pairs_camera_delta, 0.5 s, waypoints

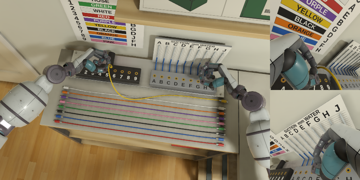R 290 -66 1049, -91 0 42, 16 -93 34, 0, tips 23 51 132, 29 67 135, 9 55 85. L -118 -118 1076, 89 28 36, -14 93 -35, 0, tips 24 -48 134, 28 -63 136, 9 -56 78. Base. Camera 1094, -1 -35 -94

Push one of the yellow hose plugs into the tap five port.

R: thumb thumb_x=+1 thumb_y=+1 thumb_z=+0 index index_x=+0 index_y=-1 index_z=+0 middle middle_x=+0 middle_y=+0 middle_z=+0 | L: position x=+3 y=+6 z=+20 rotation rx=+2.5 ry=-15.1 rz=+6.0 grip=+1 thumb thumb_x=+4 thumb_y=-23 thumb_z=-14 index index_x=+5 index_y=+21 index_z=-16 middle middle_x=+0 middle_y=+0 middle_z=+0
